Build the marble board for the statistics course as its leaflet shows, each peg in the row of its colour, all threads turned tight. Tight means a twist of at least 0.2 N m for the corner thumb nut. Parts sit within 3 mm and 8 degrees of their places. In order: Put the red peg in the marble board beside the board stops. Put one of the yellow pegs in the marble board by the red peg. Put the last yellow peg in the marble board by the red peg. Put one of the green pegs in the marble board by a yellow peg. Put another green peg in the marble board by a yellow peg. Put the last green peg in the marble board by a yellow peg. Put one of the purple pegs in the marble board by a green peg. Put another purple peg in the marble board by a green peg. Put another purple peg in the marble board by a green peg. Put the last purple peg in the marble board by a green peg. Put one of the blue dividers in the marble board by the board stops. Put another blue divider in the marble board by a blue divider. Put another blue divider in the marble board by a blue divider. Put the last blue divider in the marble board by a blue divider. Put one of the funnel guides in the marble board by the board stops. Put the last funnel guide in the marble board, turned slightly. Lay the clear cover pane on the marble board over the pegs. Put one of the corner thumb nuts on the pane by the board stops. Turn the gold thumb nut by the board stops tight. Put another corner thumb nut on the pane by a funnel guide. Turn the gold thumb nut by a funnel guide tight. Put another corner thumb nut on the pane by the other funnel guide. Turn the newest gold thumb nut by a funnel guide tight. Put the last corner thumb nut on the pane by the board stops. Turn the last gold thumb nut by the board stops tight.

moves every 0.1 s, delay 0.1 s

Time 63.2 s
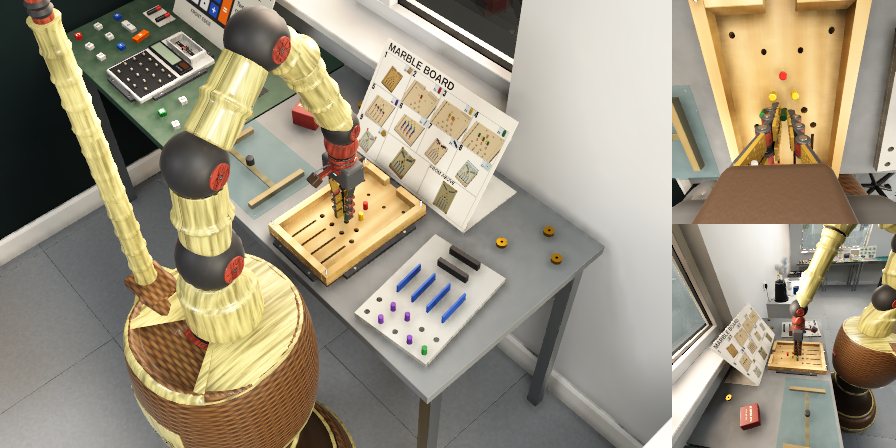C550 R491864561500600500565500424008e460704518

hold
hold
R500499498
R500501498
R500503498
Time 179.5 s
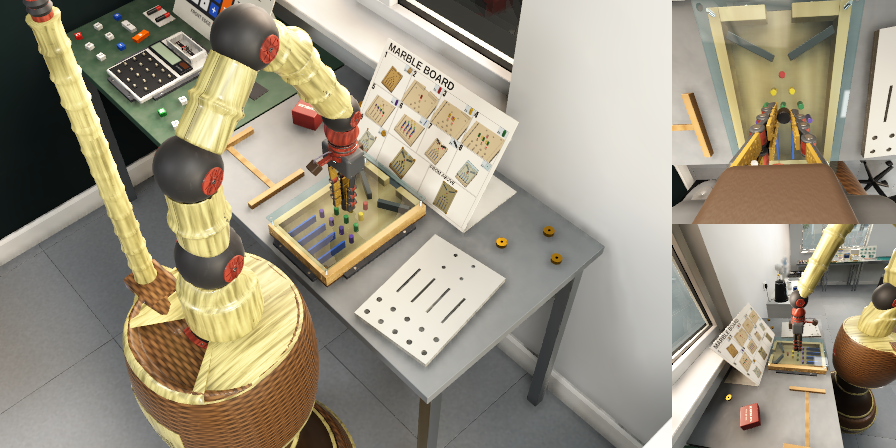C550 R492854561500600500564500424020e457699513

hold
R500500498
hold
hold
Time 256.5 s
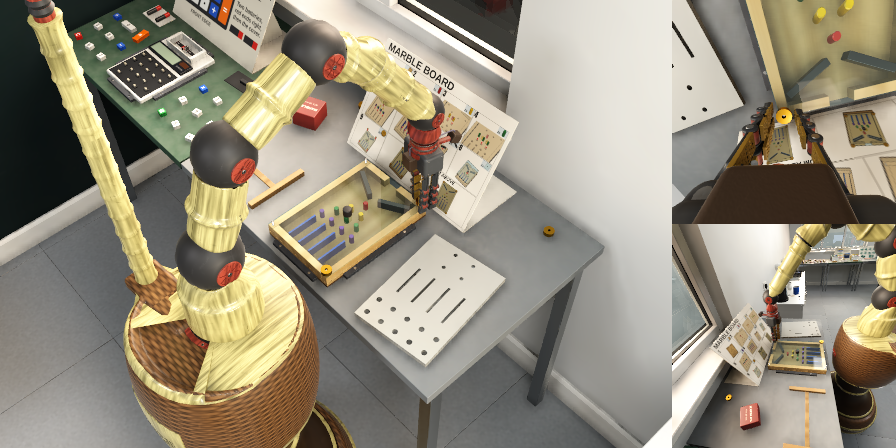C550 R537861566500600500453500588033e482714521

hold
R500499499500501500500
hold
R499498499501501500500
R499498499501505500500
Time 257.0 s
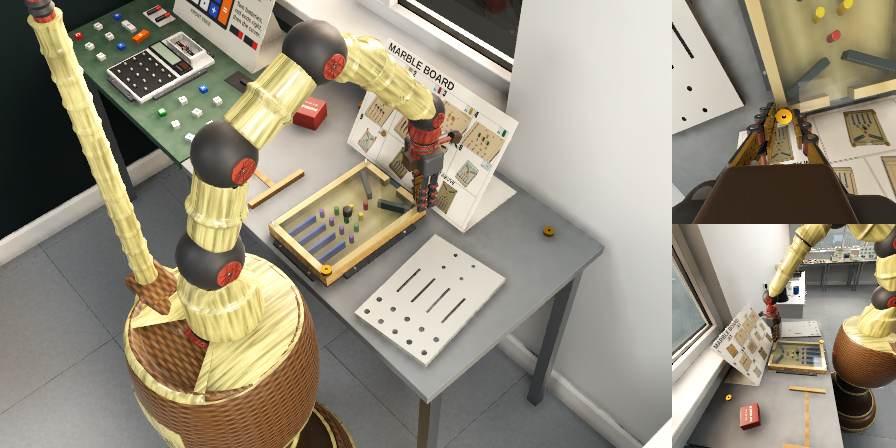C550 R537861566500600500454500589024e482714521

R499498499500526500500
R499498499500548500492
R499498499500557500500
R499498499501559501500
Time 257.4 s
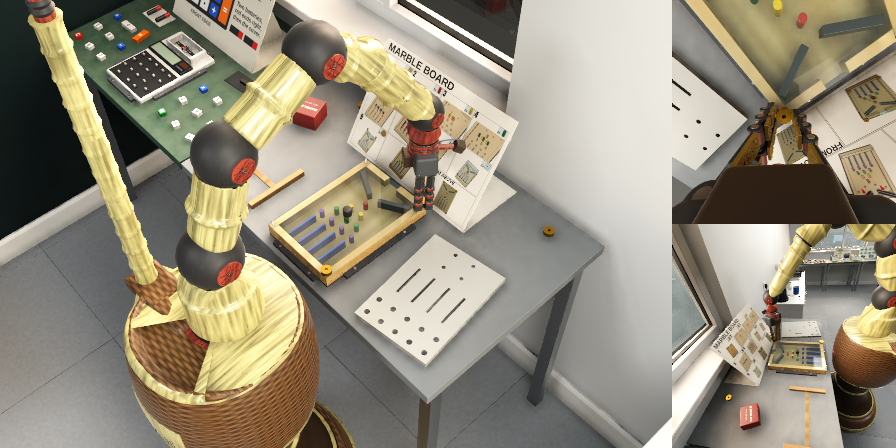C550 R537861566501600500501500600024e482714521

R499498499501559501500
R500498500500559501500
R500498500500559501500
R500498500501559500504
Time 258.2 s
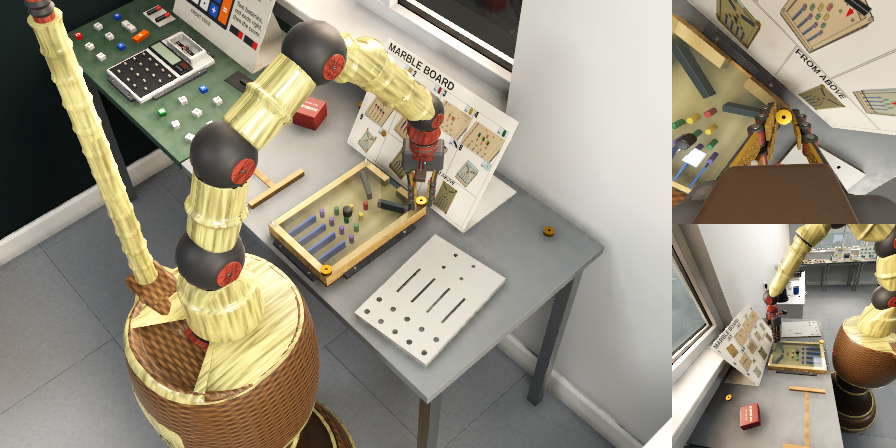C550 R536861566500600500597500477023e482714521

R500498500501559501500
R500498500501559500500
R500498500501559500500
R501498500501559500500
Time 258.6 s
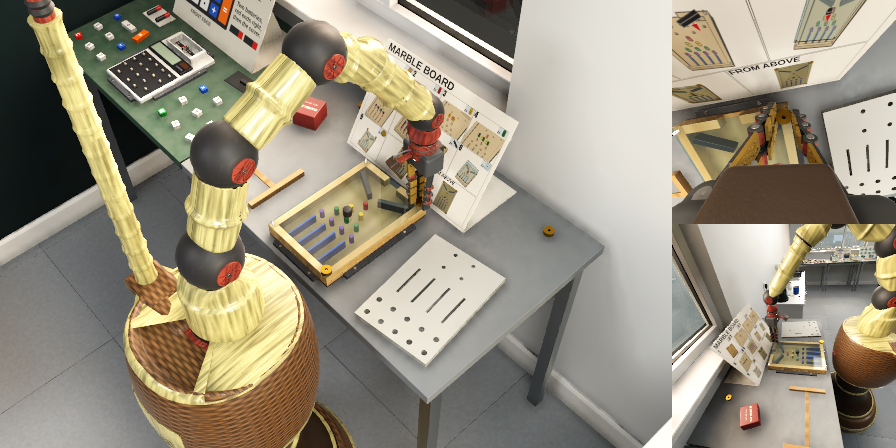C550 R536861566500600500543500410023e482714521

R501498500501559500500
R501498500501559500500
R501498500501559500500
R501498500501559500500
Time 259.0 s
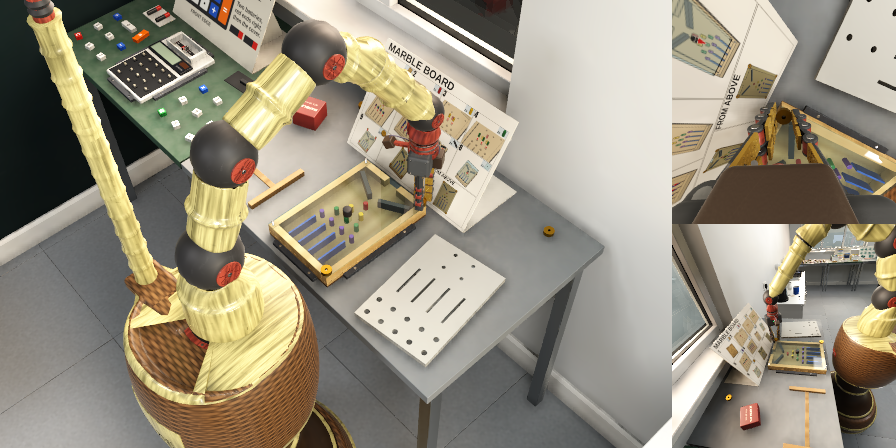C550 R536861566500600500456500410023e483714521

R501498500501559500500
R501498499501559500500
R501498499500559500500
R501498499500559500500
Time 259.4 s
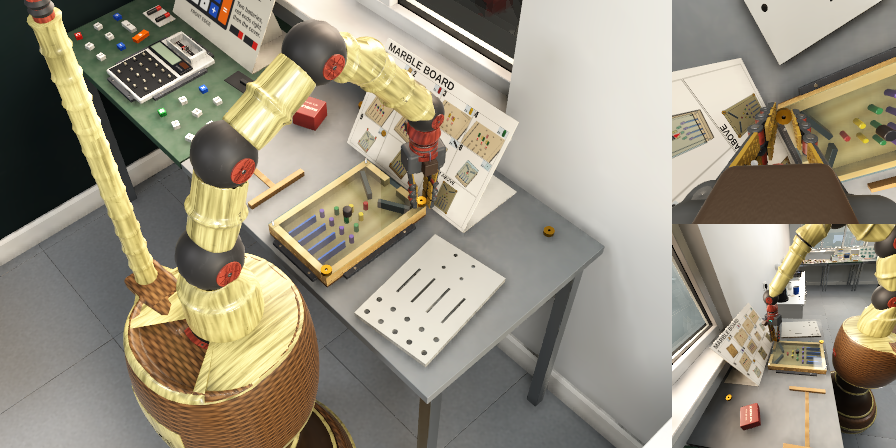C550 R536861566500600500402500478023e483714521

R501498499500559500500
R501498499501555500500
R501498499501534500500
R501498499500512500500
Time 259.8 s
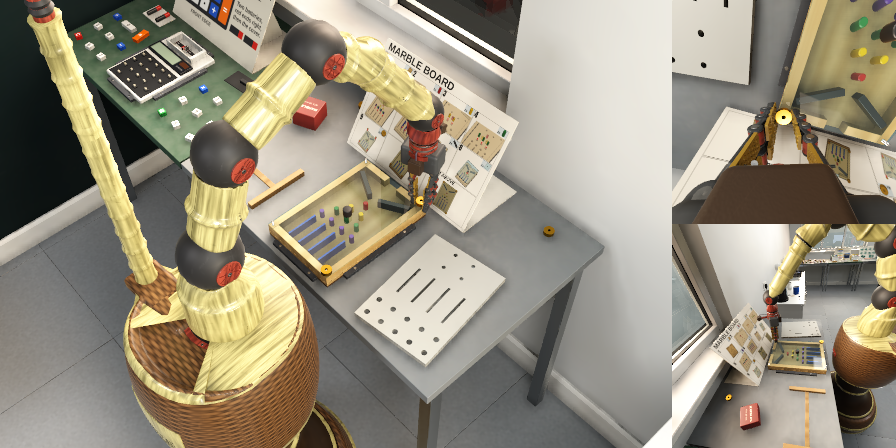C550 R536861566500600500419500559023e482714521

R501498499500502500500
hold
R501498499501500500510
hold
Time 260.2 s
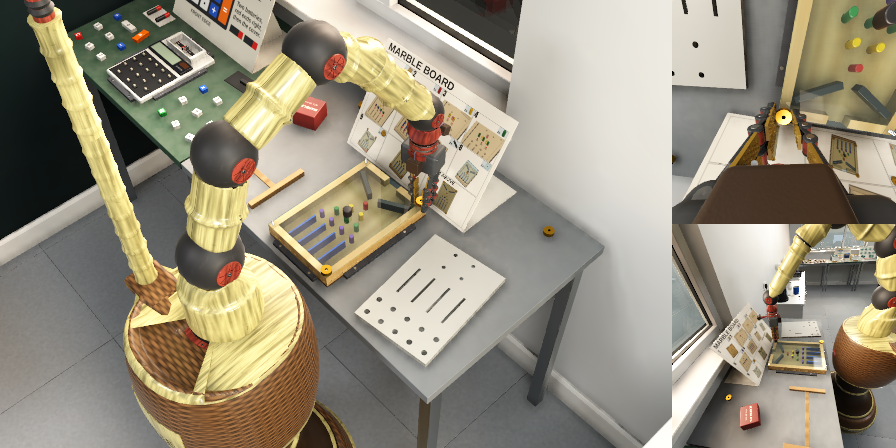C550 R536861566500600500420500561023e483714521

R501498499500499500500
hold
R499498499500499500500
hold
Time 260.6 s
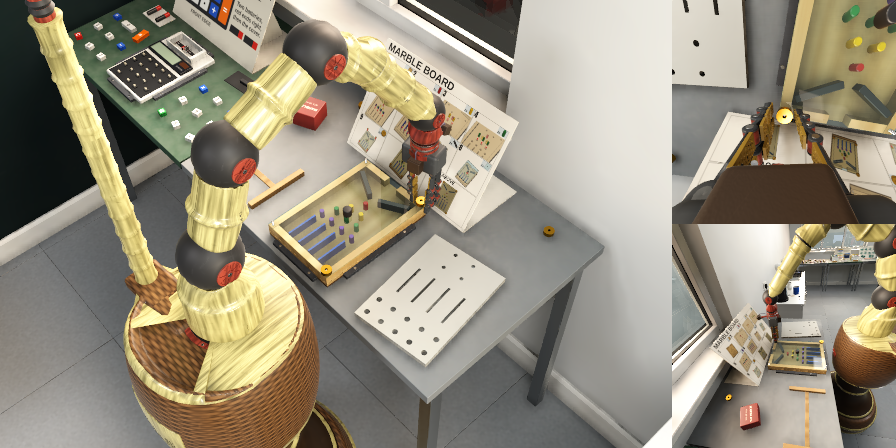C550 R537861566500600500420500560033e483714521

R499498499500494500500
R499499498500473500500
R500499499500452499500
R500498499500443499500
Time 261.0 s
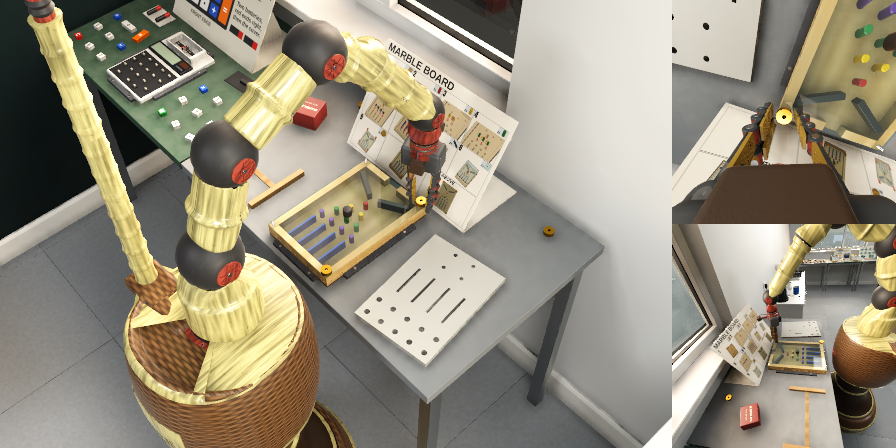C550 R537861566500600500403500525033e482714521

R499498499500442500500
R499499499500441500500
R500499499500441500500
R500498499500441500500
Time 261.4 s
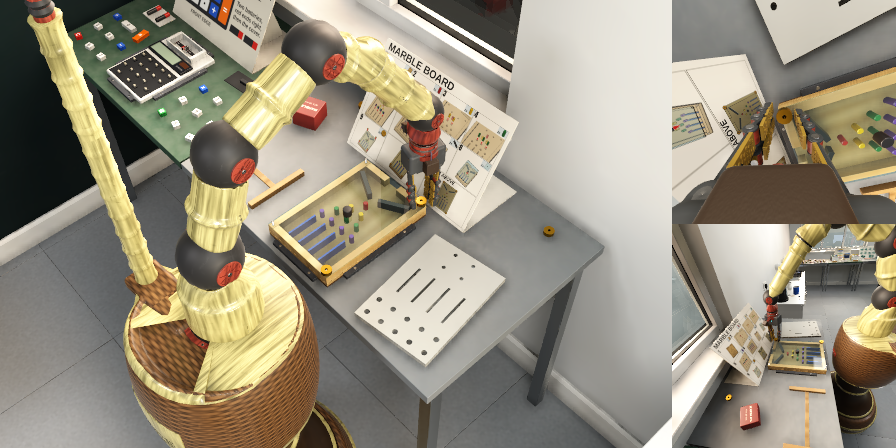C550 R536861566500600500414500450033e482714521

R500498499500441500500
R500498499500441499500
R500499498500441499500
R500499499500441500500
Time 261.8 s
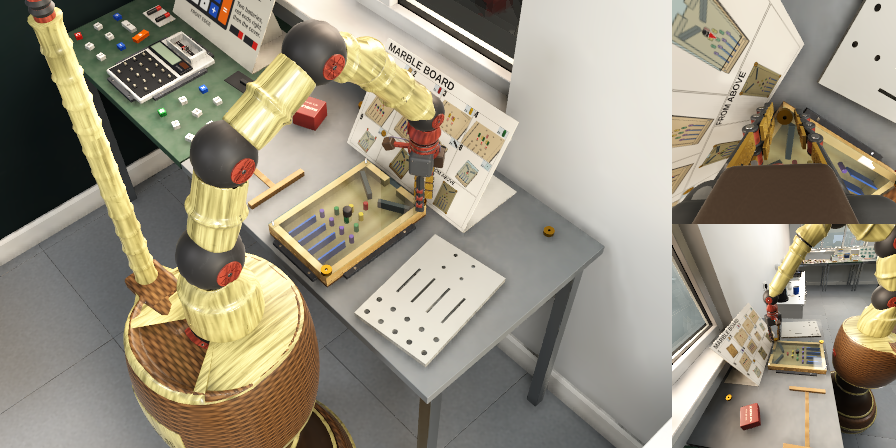C550 R537861566500600501485501401033e482714521

R500498499500441500500
R500498499500441499500
R499498499500441499500
R499499499499441499500
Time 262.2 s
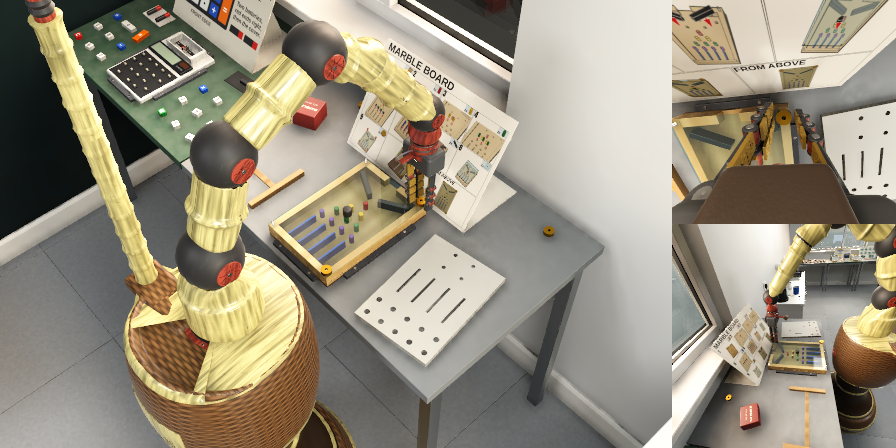C550 R537861566500600501568500427033e482714520

R500499499499441499500
R500499499500442500500
R500498499500442500500
R500498499500441499500
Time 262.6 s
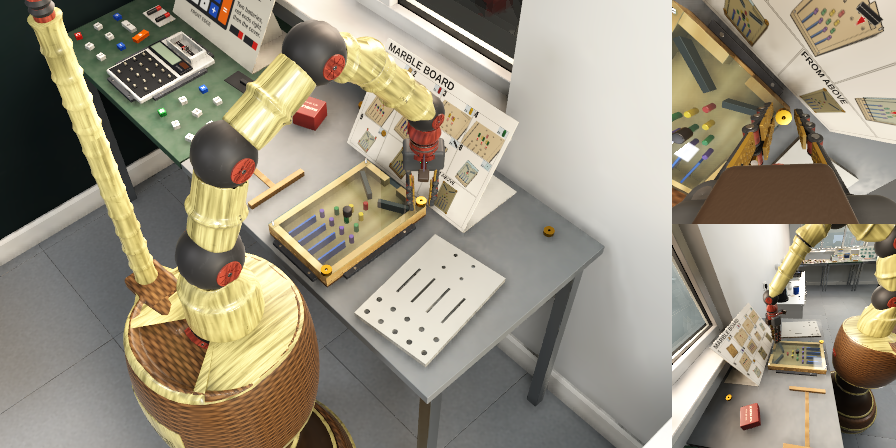C550 R537861566500600500598500518033e482714521

R499498499500441499500
R499498499500441500500
R500498499500441500500
R500499499500441499500
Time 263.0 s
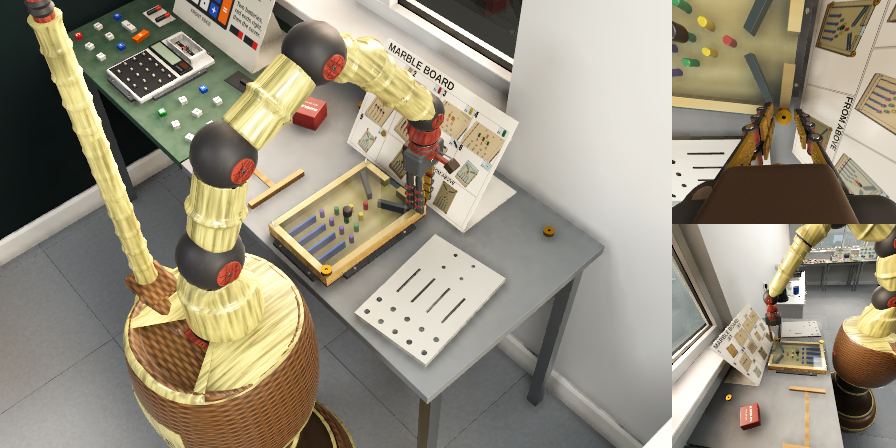C550 R537861566500600500547500588033e482714520

R500499499500441499500
R500498499500441500500
R500498499500445500500
R499498499500466500500
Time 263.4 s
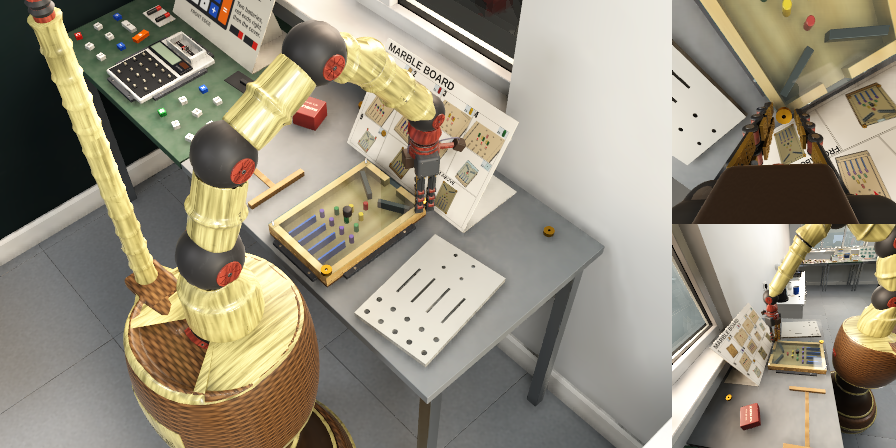C550 R537861566500600500463500593033e483714520

hold
hold
R500499499500500499500
hold
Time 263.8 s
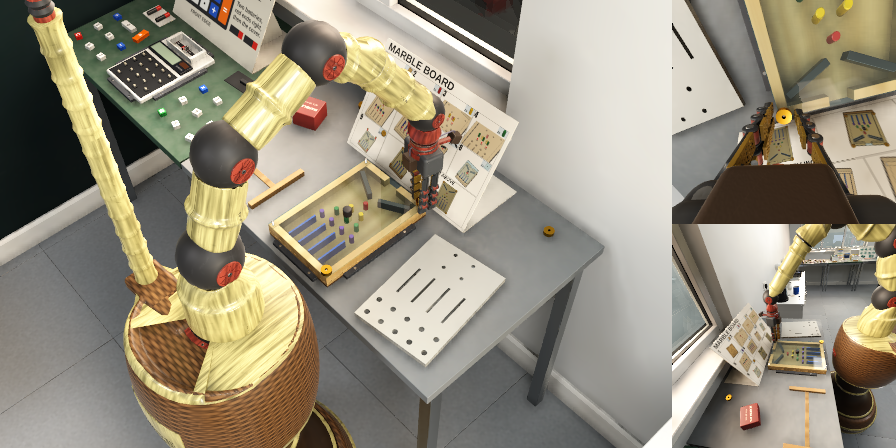C550 R537861566500600500454500589033e482714521

hold
R500498499500500500486
hold
R500498499500501500500
hold
R499499499501501500500
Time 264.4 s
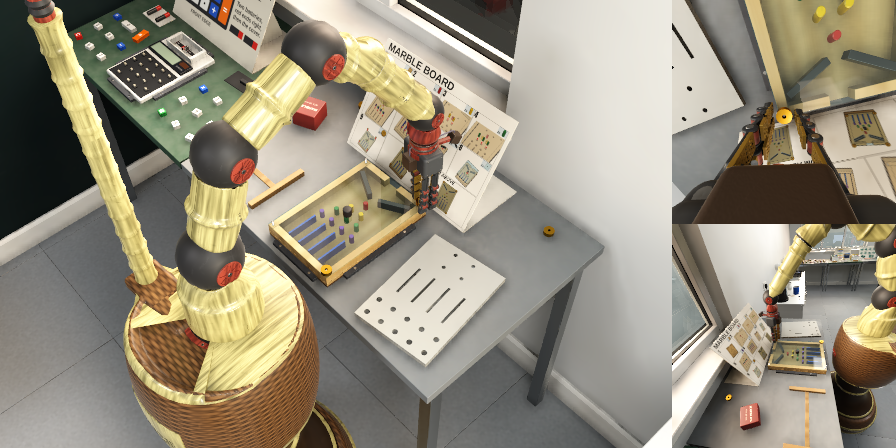C550 R537861566501600500454500589033e482714521

R499499499501505500500
R500498499500526501500
R500498499500548501492
R500498499500557500500
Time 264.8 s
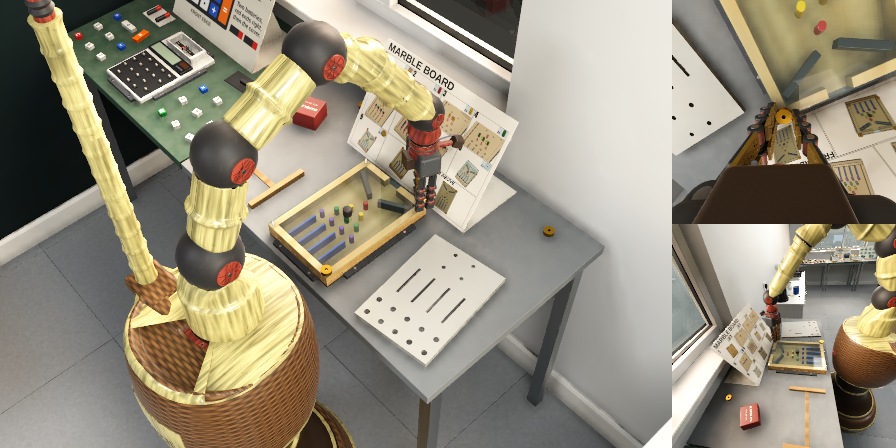C550 R537861566500600500480500598023e482714521

R500498499500559500500
R500498499501559500504
R500498499501559500500
R500498499501559501500
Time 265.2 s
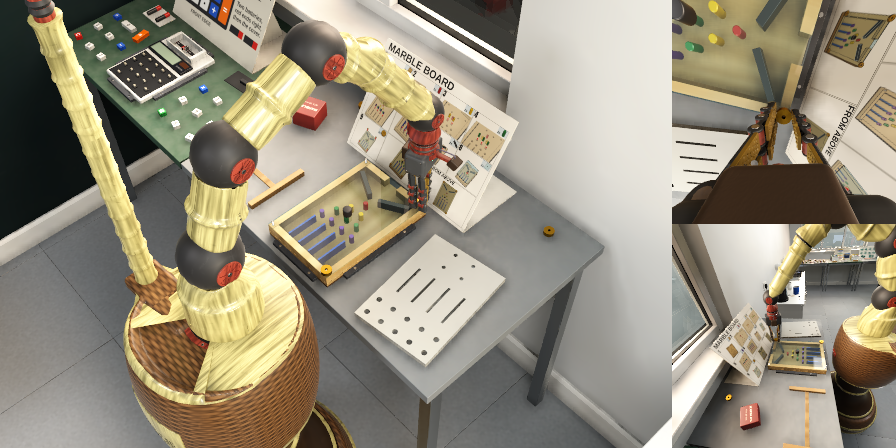C550 R537861566500600500563500577022e482714521

R500498500501559501500
R500498500501559500500
R500498500500559500500
R500498500501559501500
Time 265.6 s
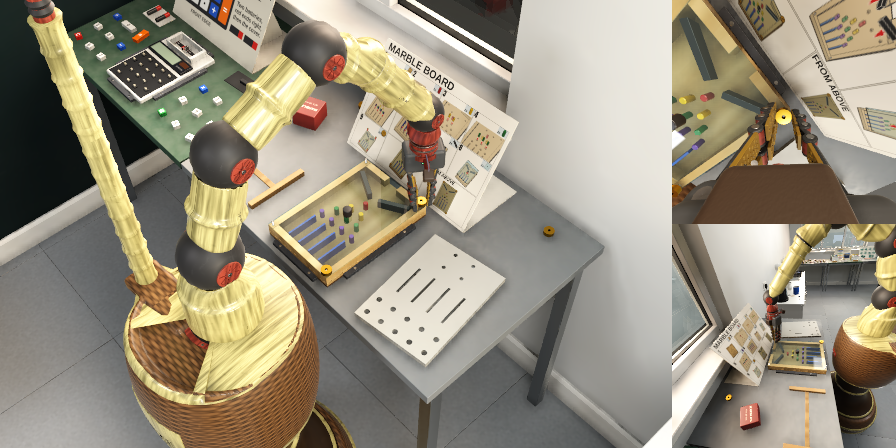C550 R537861566500600500600500499023e482714521

R500498500501559500500
R500498500501559500500
R500498500501559500500
R500498500501559500500
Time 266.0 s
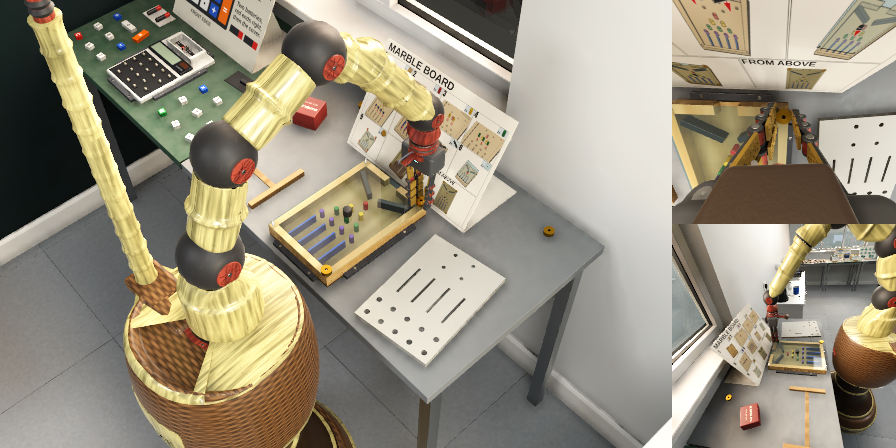C550 R536861566500600500552500415023e482714521

R501498500501559500500
R501498500501559500500
R501498500501559500500
R501498500501559500500
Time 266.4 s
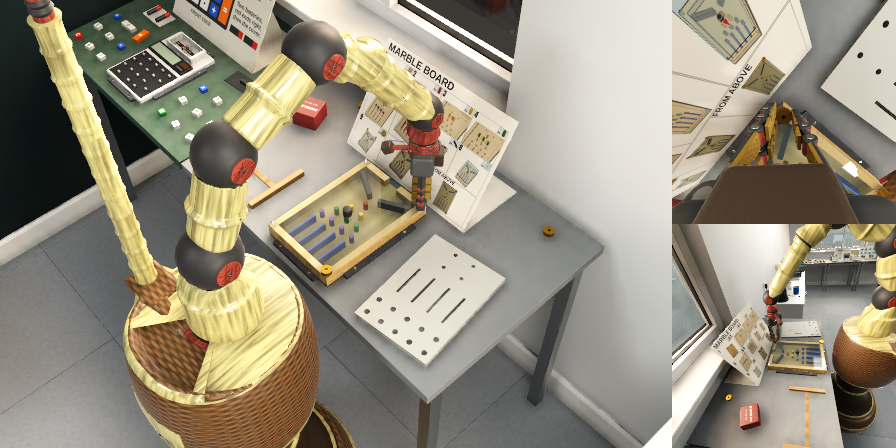C550 R536862566500600499477499403023e482714521

R501498500501559500500
R501498499501559500500
R501498499501559500500
R501498499501559500500
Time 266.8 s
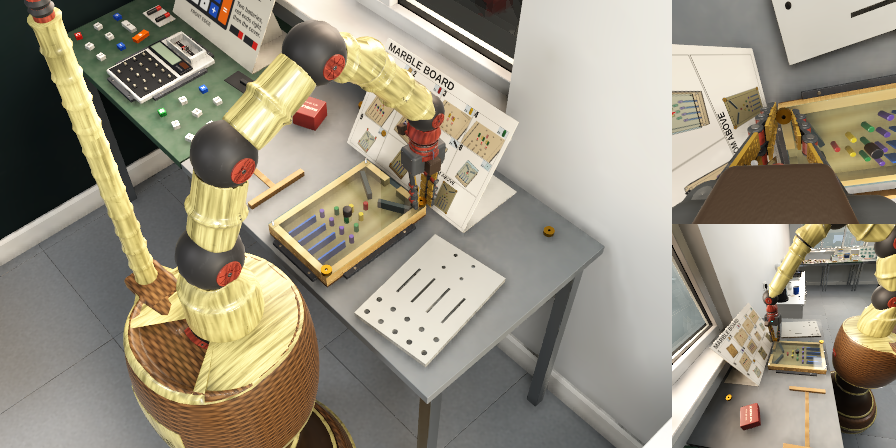C550 R536862566500600500410499457023e483714521

R501498499501559500500
R501498499501559500500
R501498499500555500500
R501498499500534500500
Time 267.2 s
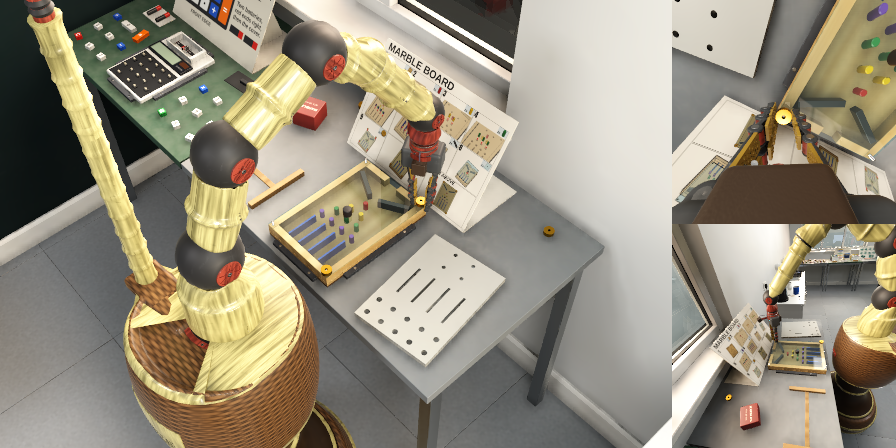C550 R536862566500600500414500551023e483714521

R500498499500512500500
hold
hold
R500498498500500500510
hold
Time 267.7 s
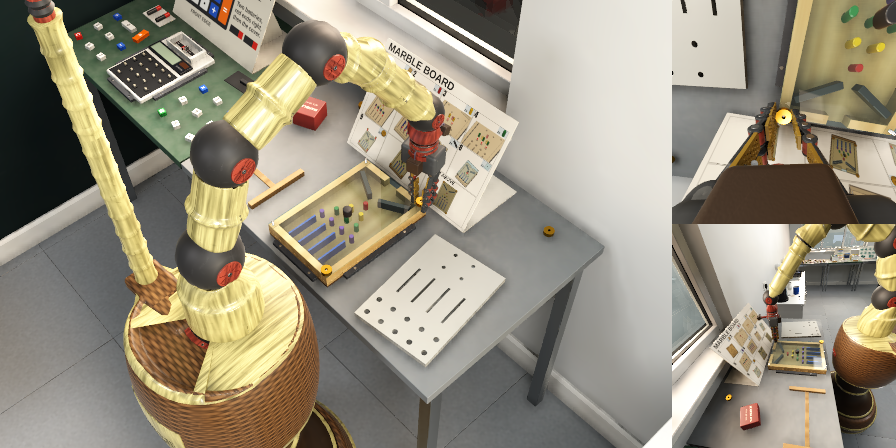C550 R536862566500600500420500560023e483714521

hold
R500498499500499500500
hold
R500499499500494500500
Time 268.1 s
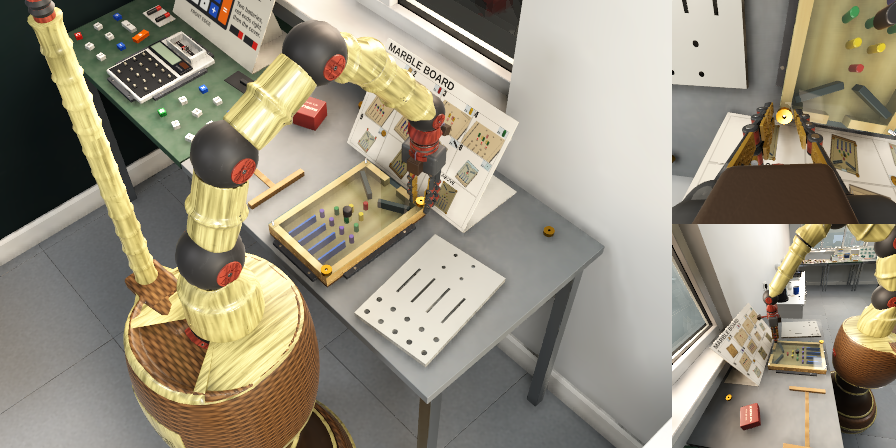C550 R537861566500600500420500560033e483714521

R500499499500475499500
R500499499500455499500
R499498499500446500500
R499498499500445500500
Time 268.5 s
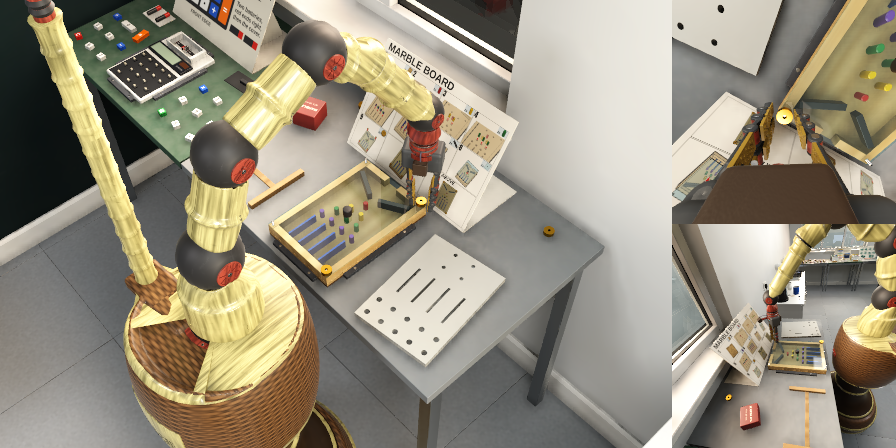C550 R537862566500600500400500507033e482714521

R500498499500445500500
R500499499500445500500
R500499499500445500500
R499499498500444499500
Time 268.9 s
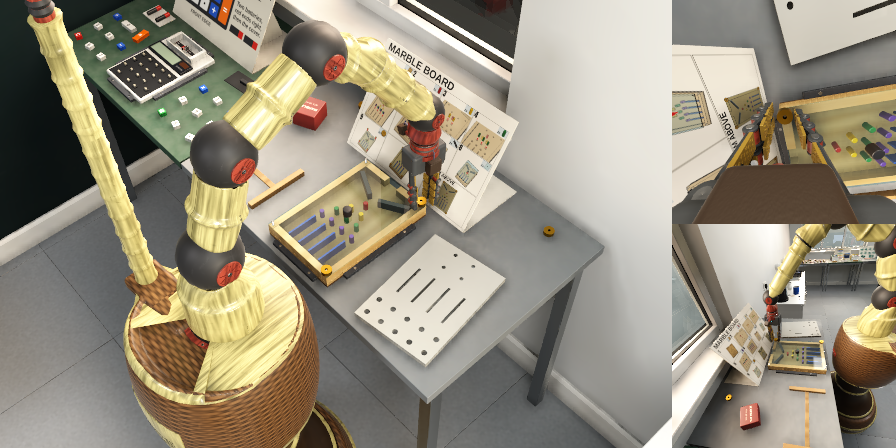C550 R537862566500600500428500430033e483714521

R499498499500444499500
R500498499500445500500
R500498499500445500500
R500499499500444500500
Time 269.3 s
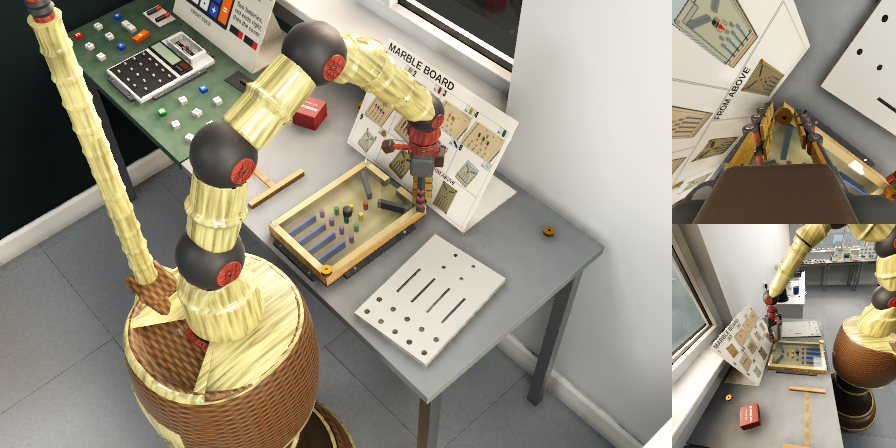C550 R537862566500600500494500400033e482714521

R500498499500444499500
R500498499500445499500
R499498499500445499500
R500499499499445500500
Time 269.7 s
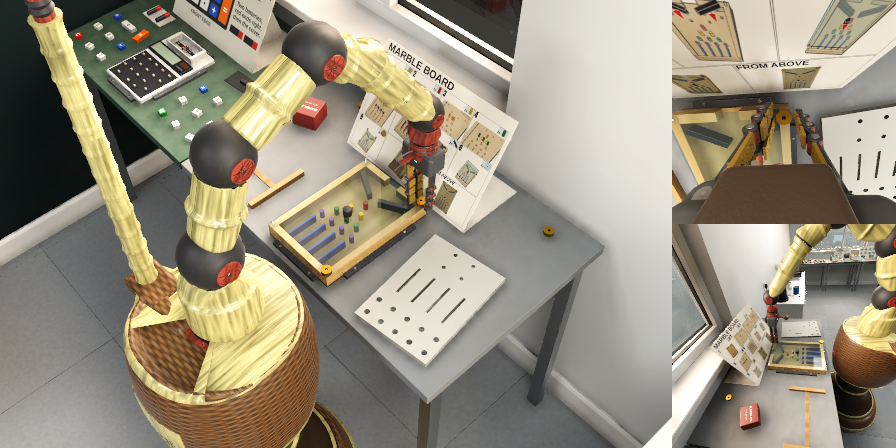C550 R537861566500600501570500429033e482714520

R500499499499444500500
R500498499500448500500
R499498499500468499500
R499498499500489499500
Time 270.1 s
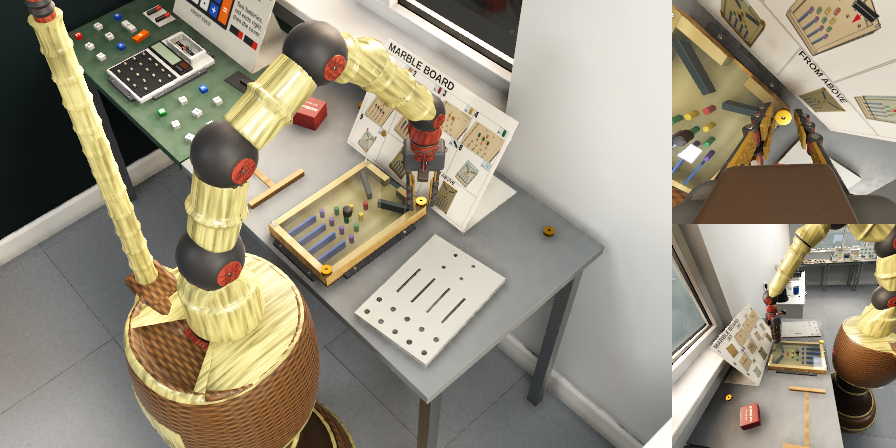C550 R537861566500600500600500501033e482714521

hold
hold
R500499499500501500486
hold
hold
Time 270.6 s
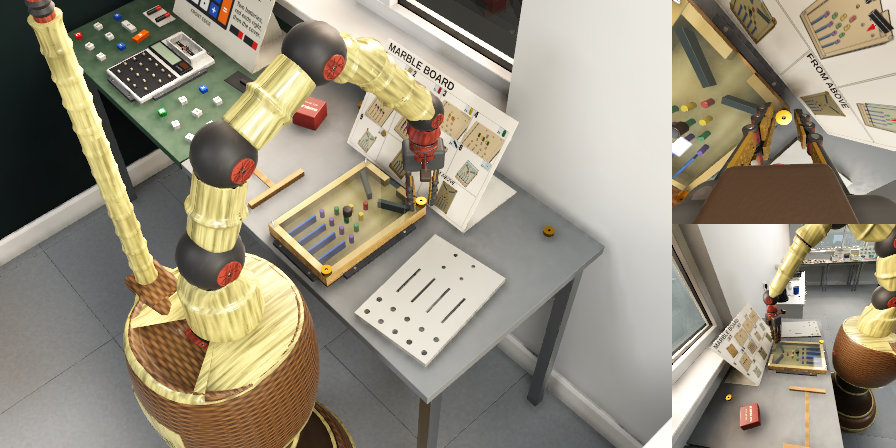C550 R537862566500600500600500502033e482714521

R500498499
R500498499501501500500
R500498499501505500500
R500498499500522500500
